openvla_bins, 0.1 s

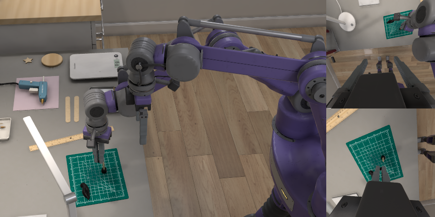R -207 164 1676, -4 74 67, 98 17 -13, 6. L -59 53 1386, -4 75 66, -14 -66 74, 80. Camera 1330, 4 -75 -66

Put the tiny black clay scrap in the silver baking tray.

129 118 140 128 128 128 25 128 128 128 128 128 128 255
